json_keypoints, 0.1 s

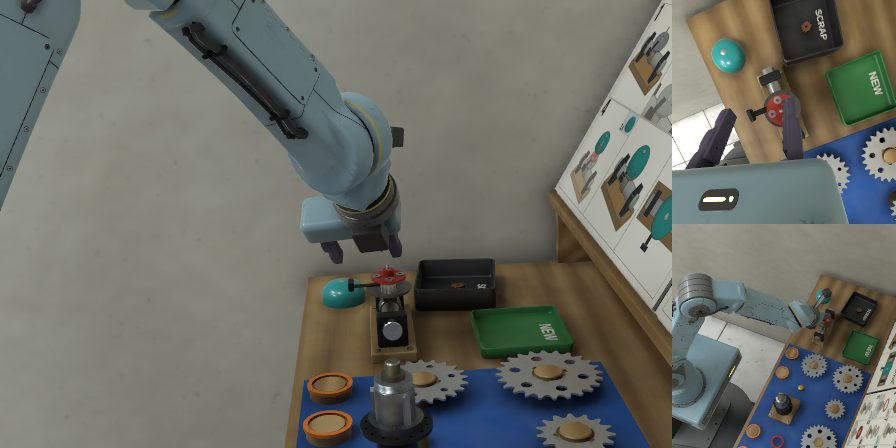R 470 379 109, 23 60 -77, 97 -23 12, 58. Camera 440 -597 440, -3 96 -29, 100 0 -8
{"arm": {"points": [441.7, 306.7, 200.9, 432.1, 387.6, 104.5, 507.5, 369.7, 113.6]}}

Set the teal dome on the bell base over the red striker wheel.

{"arm": {"points": [442.9, 323.9, 212.1, 422.5, 388.4, 102.9, 511.9, 385.2, 122.8]}}
